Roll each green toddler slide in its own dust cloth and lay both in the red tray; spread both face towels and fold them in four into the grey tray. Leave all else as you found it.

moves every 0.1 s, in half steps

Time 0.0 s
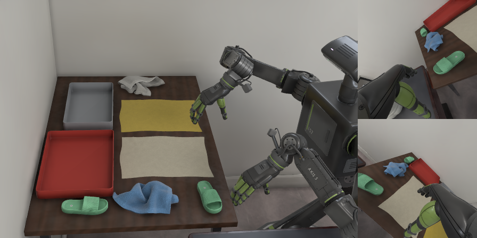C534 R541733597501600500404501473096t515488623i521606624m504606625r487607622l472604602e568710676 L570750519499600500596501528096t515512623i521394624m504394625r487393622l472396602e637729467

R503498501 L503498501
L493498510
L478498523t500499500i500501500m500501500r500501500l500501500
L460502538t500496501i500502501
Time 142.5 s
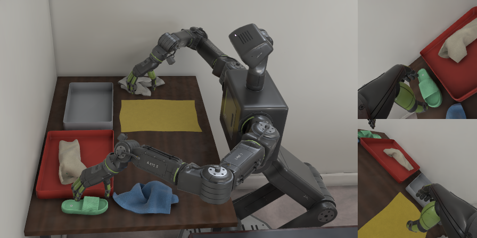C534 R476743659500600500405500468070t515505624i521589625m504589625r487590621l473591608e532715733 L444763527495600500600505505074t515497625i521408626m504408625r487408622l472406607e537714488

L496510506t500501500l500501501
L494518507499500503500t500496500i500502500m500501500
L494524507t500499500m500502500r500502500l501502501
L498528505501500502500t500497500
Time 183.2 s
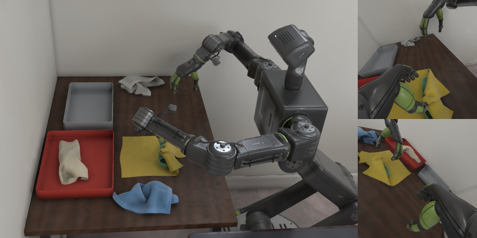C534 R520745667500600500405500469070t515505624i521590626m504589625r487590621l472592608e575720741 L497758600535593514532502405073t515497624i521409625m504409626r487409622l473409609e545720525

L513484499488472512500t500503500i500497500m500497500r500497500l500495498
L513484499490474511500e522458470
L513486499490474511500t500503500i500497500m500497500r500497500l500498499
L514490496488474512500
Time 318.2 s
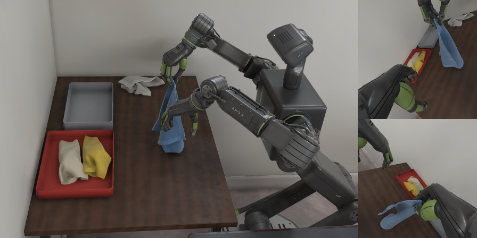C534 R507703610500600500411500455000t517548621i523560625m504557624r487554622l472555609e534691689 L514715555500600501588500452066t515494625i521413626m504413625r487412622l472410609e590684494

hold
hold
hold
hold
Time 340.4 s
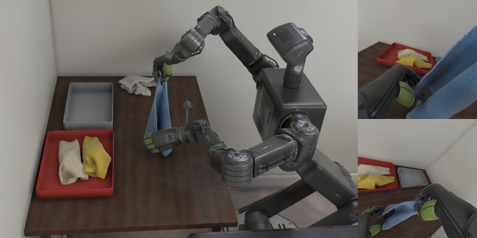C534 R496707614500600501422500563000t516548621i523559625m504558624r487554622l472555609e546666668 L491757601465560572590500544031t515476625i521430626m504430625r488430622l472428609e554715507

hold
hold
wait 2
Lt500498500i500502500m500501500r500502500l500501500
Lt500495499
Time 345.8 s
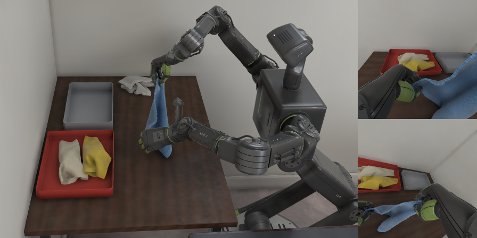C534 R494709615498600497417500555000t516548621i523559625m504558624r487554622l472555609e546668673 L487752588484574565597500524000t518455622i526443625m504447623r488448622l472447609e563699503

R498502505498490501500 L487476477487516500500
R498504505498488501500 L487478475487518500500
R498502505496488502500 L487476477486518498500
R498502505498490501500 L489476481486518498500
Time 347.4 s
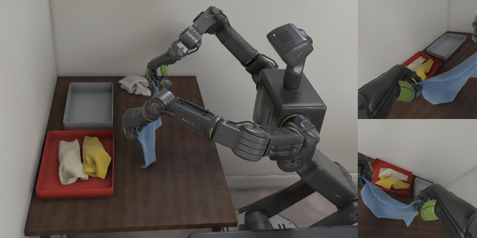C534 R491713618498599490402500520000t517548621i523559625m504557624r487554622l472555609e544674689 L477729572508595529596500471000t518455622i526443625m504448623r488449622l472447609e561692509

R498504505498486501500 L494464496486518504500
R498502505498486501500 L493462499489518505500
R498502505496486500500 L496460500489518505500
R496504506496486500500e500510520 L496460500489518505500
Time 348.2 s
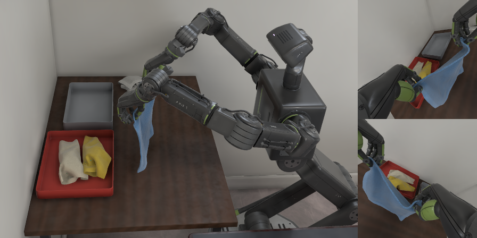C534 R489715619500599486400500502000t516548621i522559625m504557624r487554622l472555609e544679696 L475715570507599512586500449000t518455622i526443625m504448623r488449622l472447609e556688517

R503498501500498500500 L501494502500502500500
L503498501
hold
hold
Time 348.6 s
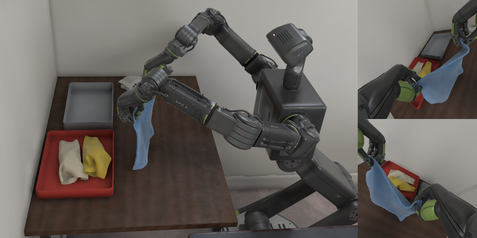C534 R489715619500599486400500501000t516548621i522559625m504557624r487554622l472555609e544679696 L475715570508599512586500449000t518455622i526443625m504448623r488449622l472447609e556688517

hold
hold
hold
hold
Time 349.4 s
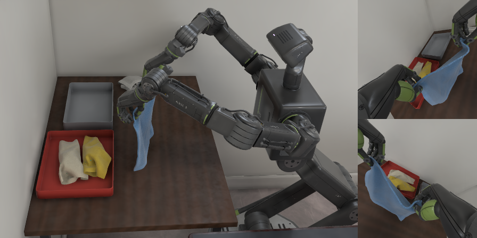C534 R489715619500599486400500501000t516548621i522559625m504557624r487554622l472555609e544679696 L475715570508599512586500449000t518455622i526443625m504448623r488449622l472447609e556688517

hold
hold
hold
hold
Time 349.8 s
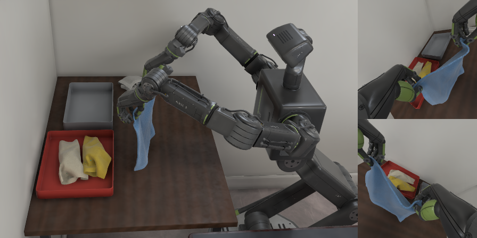C534 R489715619500599486400500501000t516548621i522559625m504557624r487554622l472555609e544679696 L475715570508599512586500449000t518455622i526443625m504448623r488449622l472447609e556688517

hold
hold
hold
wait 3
R506510499501500502500 L506510499499500503500e506498493
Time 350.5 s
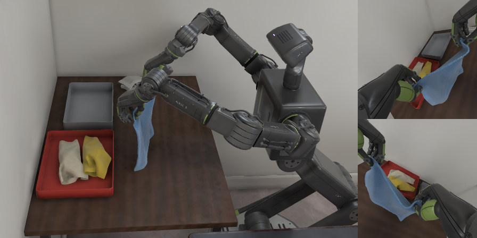C534 R489715619500599486400500501000t516548621i522559625m504557624r487554622l472555609e544679696 L475716570507599512586500449000t518455622i526443625m504448623r488449622l472447609e556688517

R510524498502500504500 L510524498
R516538497502500504500 L515536495500500504500
R522548496503500505500 L522546494501500506500
R528548494503500505500 L529546491501500506500
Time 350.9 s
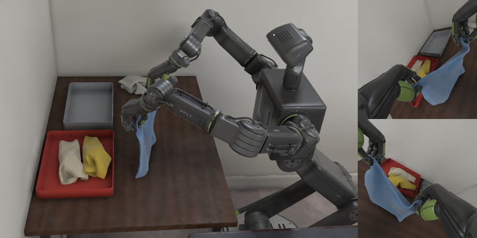C534 R492725618496599488400496501000t516548621i522559625m504557624r487554622l472555609e543681698 L478725569504599512586503449000t518455622i526443625m504448623r488449622l472447609e559690511

R533544491503500505500 L533544491501500506500
R538542491503500505500 L540542491501500506500e534510460
R543540489503500507500 L546540490501500506500
R545538488503500507500 L548536489501500506500
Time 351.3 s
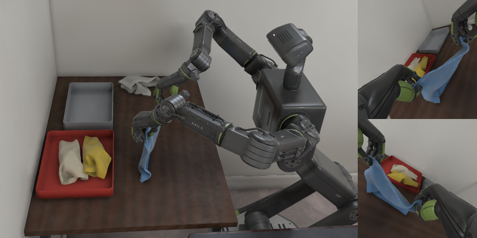C534 R501734616491599490400491501000t516549621i522560625m504557624r487554622l472555609e542682697 L487734567499599513586508449000t518455622i526443625m504448623r488449622l472447609e567693502

R545538488503500505500e496494482 L546536490501500506500
R545540488503500505500 L543538489501500506500
R543538489503500505500 L543538489501500506500
R542540490503500505500 L543538489501500506500
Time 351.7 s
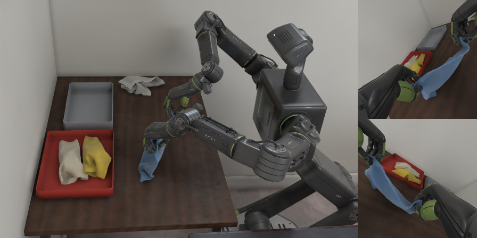C534 R510743613487599492401487501000t516549621i522560625m504557624r487554622l472555609e541681693 L496743564493599513585513449000t518455622i526443625m504448623r488449622l472447609e575697495

R542540490503500505500 L542538492501500506500
R542540490503500505500 L542540492501500506500
R542540492503500505500 L542540492503500505500
R542540492503500505500 L542538490503500505500e537520476
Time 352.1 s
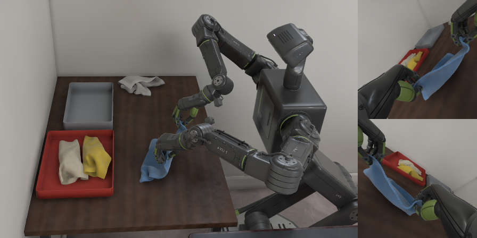C534 R517751611483598494401483501000t516549621i522560625m504557624r487554622l472555609e538682685 L503751562489598514585517450000t518454622i526443625m504448623r488449622l472447609e583702488

R542540490503500505500 L543538489501500506500
R542540490501500506500 L544538491501500506500
R542540492503500505500 L542538492501500506500
R542540492503500505500 L542538492500500504500
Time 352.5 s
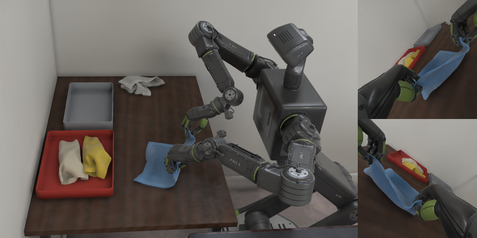C534 R527762608478598496402478501000t516549621i521560625m504557624r487554622l472555609e534684673 L513761559484597515584522450000t518454622i526443625m504448623r488449622l472447609e591708484

R542540490503502505500 L542540492500498504500
R542540490504502505500 L542540492498498505500
R542540490504500505500 L542538492498500505500
R543538489 L544536491500500504500
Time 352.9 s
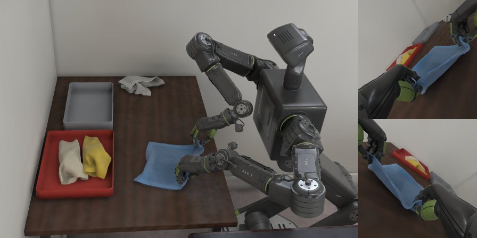C534 R536771606475597499403475501000t516549621i521560625m504557624r487554622l472555609e532689657 L522770557480597515583525451000t518454622i526443626m504448623r488449622l472447609e600715481

R544536491503500503500e488558440 L544534491499500503500
R536528492503502501500e483570459 L537526494497500503500
R524518495e487560477 L527518496
R513508499e494532487 L515508500
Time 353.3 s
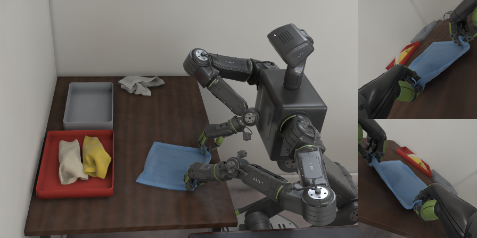C534 R543776604474597500403474501000t516549621i521560625m504557624r487554622l472555609e529702648 L529775555478596514583526451000t518454622i526443626m504448623r488449622l472447609e608720479

Re499512494
hold
hold
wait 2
R499498503 L499498503
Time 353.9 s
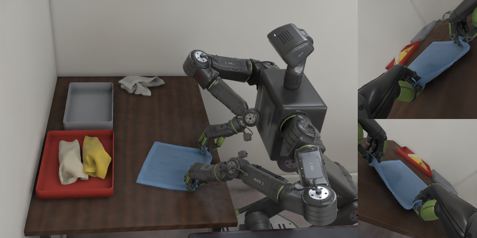C534 R543776604474597500403474501000t516549621i521560625m504557624r487554622l472555609e529703647 L529775555478597514583526451000t518454622i526443626m504448623r488449622l472447609e609720479

hold
L499498503
R501498502501500502500
hold
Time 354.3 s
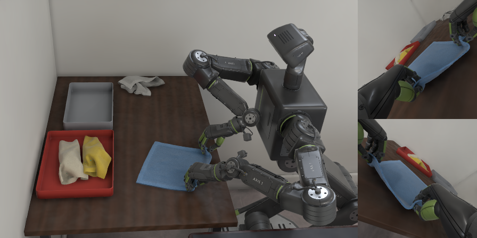C534 R543776604474596500404474501000t516549621i521560625m504557624r487554622l472555609e529703647 L529775555478597514583526451000t518454622i526443626m504448623r488449622l472447609e608720479

hold
R501500502499500498500t502516492i499484495m501494498e496510506 L501498502497500499500t501476488i494518493r500499500l500499500
Rt502513494i499486495m501495498e492518510 Lt499490495i494510496m500499500r499495500l500495500
R501498502501500497500t501507497i499489497m500497499r500501500l500502500e492520510 L503498503498500496500t497506501i495502499m500494502r500492500
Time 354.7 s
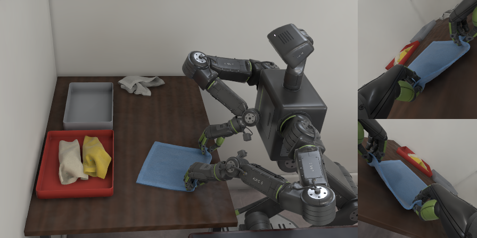C534 R543776604475597501403475501000t516548621i522559626m504557625r487554622l472555609e528705648 L529775555479597513583525450000t517454622i524442626m504447623r487446622l472445609e608720479

R503496501500500496500t499494502i498498499m500502500r500506500l500506500e495518509 L503496501498500496500t498513502i497498499m500491502r500492500l500493500
R503496501500500496500t499484503i499504499m500506500r500509500l500509500e492518512 L503496501498500496500t498518503i498494499m500488502r500491500l500490500
R503496501500500496500t499484503i499503499m500505500e494518511 L503496503498500496500t499515502i498493500l500493500
R503496501498500496500t500482502i500509500m500509500r500509500l500509500e497510508 L503496503497500497500t500510501i499492501m500493501r500492500l500492500
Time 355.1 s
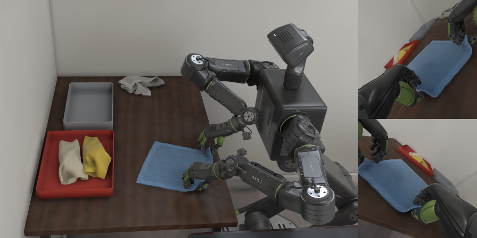C534 R544776604478597501403478501012t515535624i521561625m504562625r487562621l472563609e527709651 L530775555481597512584522450019t515471624i521437625m504436625r487437622l472436609e607719479

R501496502498500496500t500491501i500505501m500505501r500505500l501506500 L503494501497500497500i500495500m500496500r500494500l500494500
R501494502500500496500t500492500i500508500m500508500r500508500l501508500 L501492502498500496500t500505500i500494500m500495500r500493500l500492500
R503492501500500496500i500504500m500504500e502482504 L501492502497498495500t500503500i500496500
R501490502498500496500t500493500i500507500m500507500r500508500l500507500e507472501 L501490502t500506500i500493500m500494500r500494500l500493500
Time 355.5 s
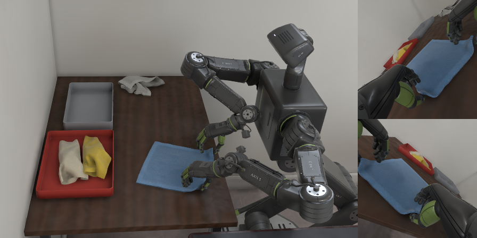C534 R544775604481598500402481501033t515523624i521570625m504571625r487571622l473573609e527707652 L530773554484598509585518450033t515477625i521430625m504429625r487429622l472427609e606718479

R501486502498500496500t500496500r500505500e505470506 L502486504498498496500t500504500i500495500
R502482504499502494500t500493500i500507500m500507500r500507500l500507500e508470507 L501482502497498495500t500507500i500493500m500493500r500493500l500493500
R501478502499502494500i500504500m500504500r500504500l500504500e507468510 L499478503497498495500t500504500i500496500m500496500r500496500l500496500
R501476502498500496500t500492500i500507500m500507500r500507500l500507500e506466513 L499476503500498496500t500507500i500493500m500493500r500493500l500494500
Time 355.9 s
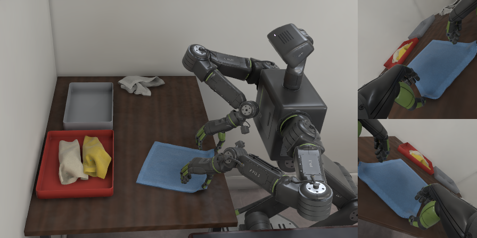C534 R544771604485599500401485502047t515516624i521577625m504578625r487578622l473580609e528701654 L530770555488599508586515451046t515484625i521422625m504422625r487422622l472419610e605717480

R501474502498500496500t500495500i500504500m500504500r500504500l500504500e508468512 L501474502500498496500t500504500i500496500m500496500r500496500
R501478502498502496500t500494500i500506500m500506500r500505500l500505500e509472509 L501476502498498496500t500506500i500495500m500494500r500494500l501495500
R501482502l500503500e508474507 L501482502i500497500
R501490502499500498500e506484504 L501490502499500498500l500498500
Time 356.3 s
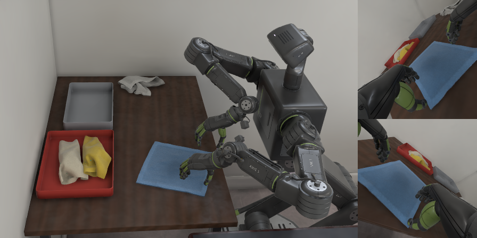C534 R544767604487599499401487503060t515510625i521584625m504584625r487584622l472587609e530694657 L530766554490599508587513452059t515490625i521417625m504416625r487415622l473413610e604715480

Rr500501500
hold
hold
R487490506499500498500i500501500r500501500l500501500 L487490506499498498500t500501500i500499500
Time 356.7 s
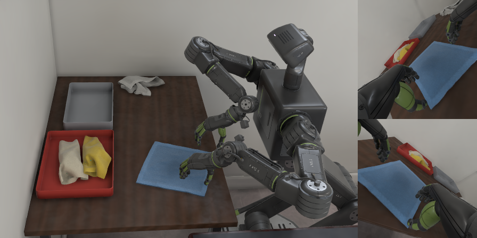C534 R544767604488599499401488503061t515509624i521584625m504584625r487585622l472587609e530693657 L530765554491599508587512452060t515490625i521416625m504416625r487415622l472413610e604715480

R471480509t500498500i500502500m500502500r500502500l500502500 L471480509t500502500i500497500m500498500r500498500l500498500
R454472515496502495500 L451472514500496496500
R441470516495502494500t500498500i500502500m500502500r500503500l500502500 L439470517501494493500t500503500m500497500r500498500l500498499
R433476517496502495500 L435476517501494493500i500499500
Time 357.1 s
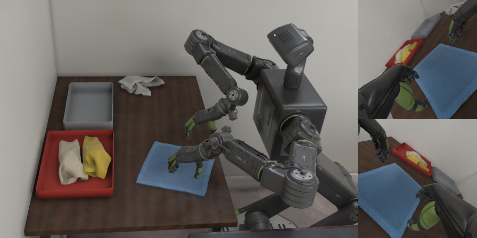C534 R533761606491600497400492504065t515507625i521587625m504586625r487587622l472590609e530692670 L519760557494600508589508455065t515493625i521413625m504413625r487413622l472411609e593709483

R433486517496502495500m500501500 L435486517501494493500r500499500
R434496519496502495500 L436496518502494495500e439474530
R430504521496504495500 L437504520502492495500
R427510523496504495500 L434508519500492496500
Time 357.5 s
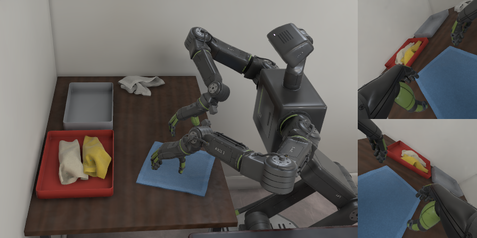C534 R517761610495600494400496507065t515507625i521587625m504587625r487588622l472589609e531695683 L505760561500600509592504460066t515494625i521413625m504412625r487412622l472410609e580703490

R429512522496504495500 L437512520500492496500
R433516522495504498500 L438516519502492495500
R438520519495504498500 L444522517502492495500
R448528515497504497500 L452530515500494496500e456506533
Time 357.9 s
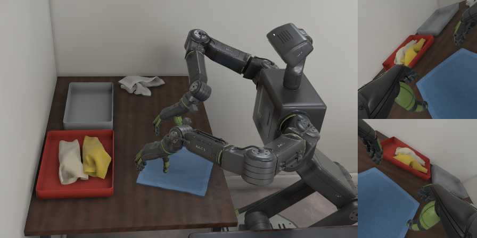C534 R503766614498600491400499509065t515507625i521587625m504587625r487588622l472589609e531700691 L491765565504599510594500465066t515494625i521413625m504412625r487412622l472410609e567704497

R455536512498504496500 L458536513499494498500e460508532
R468536508498502496500 L468536508499496498500e468512526
R481532507499502498500 L480530505
R493518503 L492518502
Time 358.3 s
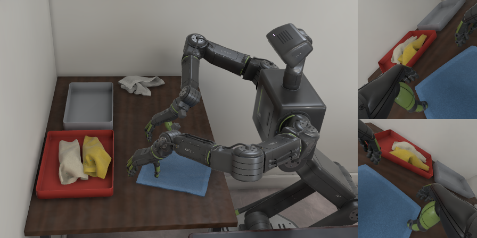C534 R496774616501600490401502511065t515507625i521587625m504587625r487588622l472589609e530706692 L485773567505599510594498467066t515494625i521413625m504412625r487412622l472410609e560706503

hold
hold
R503498501
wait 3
L503498501
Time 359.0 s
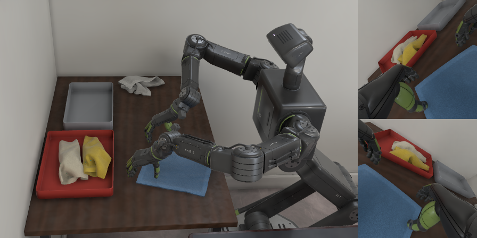C534 R496774616500600490401501511065t515507625i521587625m504587625r487588622l472589609e530706692 L485773567505599510594498467066t515494625i521413625m504412625r487412622l472410609e560706503

hold
hold
R503506501 L500506504
R503514503 L498514505
R503520503 L498522505
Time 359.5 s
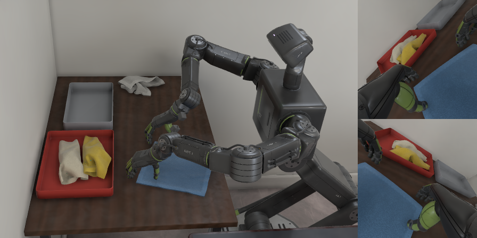C534 R497776616500600490401501511065t515507625i521587625m504587625r487588622l472589609e529707692 L484775567505599510594498467066t515494625i521413625m504412625r487412622l472410609e559707503

R502520504 L498524505
R501518502 L500518504500498500500
R501512502 L501512502
R503506501 L501506502
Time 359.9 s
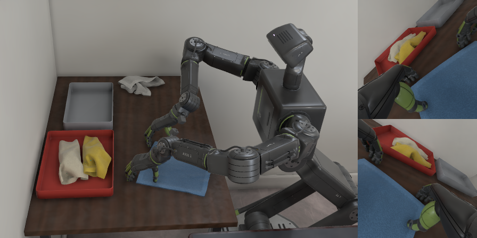C534 R496780616500600490401501511066t515507625i521587625m504587625r487588622l472589609e529710692 L484779568505599510595498468066t515494625i521413625m504413625r487412622l472410609e558709504

R503502501
Lt501499500
Rt500499500 Lm501500501
hold
Rt501499500 Lm501499501
Rt501501500i500499500r500495500l500497500 Lm500500501r500503500l500503501
Rt501500500m500499500r500499500l500501500 Lt500495500i500503500m500501500r500506500l500506501
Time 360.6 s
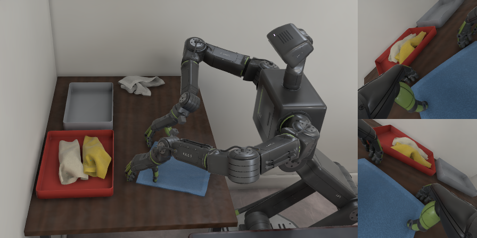C534 R497780616500600490401501511065t515507624i521587625m504587625r487587622l473587610e529710692 L483779568504599510595499468066t515494625i521413625m504414625r487413622l472411609e558709504

Rm501500500r500497500l500498499 L505504502t500490500i500505500m500503500
R503500501t500506500i500497500m500498500r500496500l500498499 Lt501480498i500510499m500506499r500504500l501504500
R504500500t501515499i500493500m500496500 Lt501476497i500513499m500509499r500504500l500503500
Rt501523498i500489500m500493500r500497500l500498500 Lt499506500i500497500m500500501r500497500l500496500
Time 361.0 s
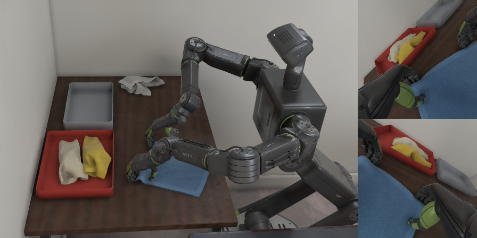C534 R497780616500600490401501511058t515512624i521583625m504586625r487582622l473584609e529710692 L484779568505599510595499468041t516477623i521423625m504419624r487419622l473418609e558709504

Rt501517498i500490499m500493499r500496500l500496500 L504502500t499517501l500496500
Rt500508499i500493499m500493499r500492500l500493500 Lt499522501m500495502
Ri500495500m500493500r500490500l500491500 Lt499515500m500495501
Rt499498501i500498501l500493500 Lm500494501l500499500
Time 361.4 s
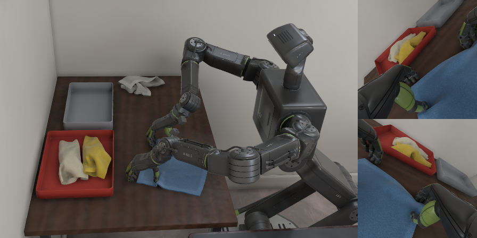C534 R497780616500600490401502511033t516527623i521573625m504577624r487574622l473576609e529710692 L484779568504599510595499468062t515495624i521416625m504419625r487416622l472414610e558709504

Rt499497501r500496500 Lt500502499m500498500r500503500l500503500
Rt499494501i500503500m500501500r500501500l500501500 Lt501489500i500504500m500502500r500507500l500507500
R503500501t499489501i500507500m500506501r500508500l500507500 L504502500t501476499i500511500m500506500
Rt499486501i500510500m500508501r500511500l500511500 Lt502465495i500516498m500509499
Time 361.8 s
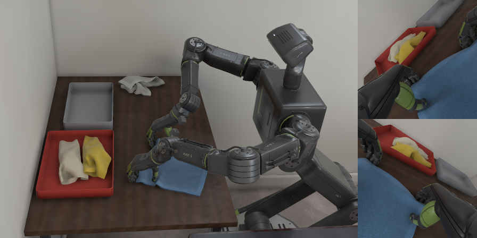C534 R497780616500600490401501511041t515521624i521577625m504577625r487576622l473578610e529710692 L484779568505599510595499468045t515482624i521424625m504421625r487422622l472420610e558709504

Rt500487501m500507501r500509500l500510500 Lt500501500i500497500m500498501r500496500l500495500
Rt500490500m500506500 Lt499514501m500493501
Rt500493500m500505500 Lt499522502m500491501
Rt500495500 Lt499515500m500492501
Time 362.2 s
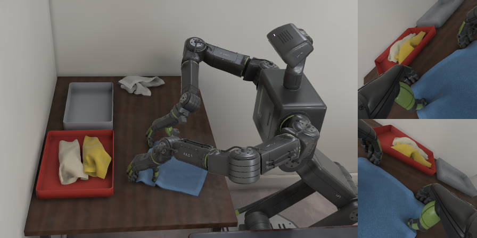C534 R497780616500600490401501511058t515510624i521582625m504583625r487582622l473586609e529710692 L484779568505599510595499468056t515489624i521418625m504419625r487418622l472415610e558709504

Lt500510500
Lm500495501
Rr500497500l500496500 Lt500497500i500502500m500499501r500501500l500502500
R503500501t500511500i500494500m500497500r500495500l500494500 Lt500489500i500504500m500501500r500505500l500506500
